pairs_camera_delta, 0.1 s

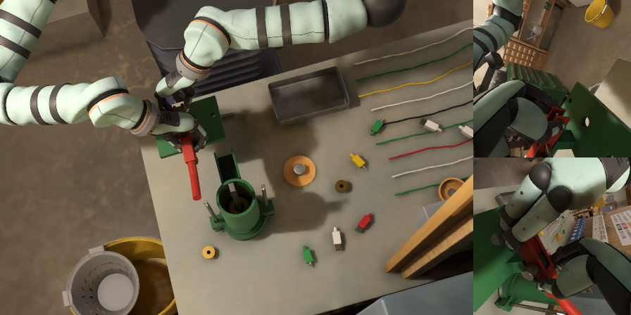R -93 -21 1146, 17 61 78, 97 -26 -1, 14, tips 14 26 104, 20 53 105, 6 53 105. L -111 -91 1169, 17 61 78, 97 -25 -1, 11, tips 13 -29 103, 20 -52 106, 6 -53 106. Base. Camera 1303, -9 -31 -94

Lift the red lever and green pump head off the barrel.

R: position x=-16 y=-6 z=+50 rotation rx=+0.2 ry=-0.6 rz=+0.1 grip=-14 thumb thumb_x=+7 thumb_y=+48 thumb_z=-39 index index_x=-5 index_y=-29 index_z=-15 middle middle_x=-2 middle_y=-27 middle_z=-17 | L: position x=-16 y=-6 z=+51 rotation rx=+0.1 ry=+0.1 rz=-0.3 grip=-11 thumb thumb_x=+8 thumb_y=-42 thumb_z=-32 index index_x=-6 index_y=+31 index_z=-18 middle middle_x=-3 middle_y=+30 middle_z=-21 | base forward=+0 left=+0 turn_left=+0.0
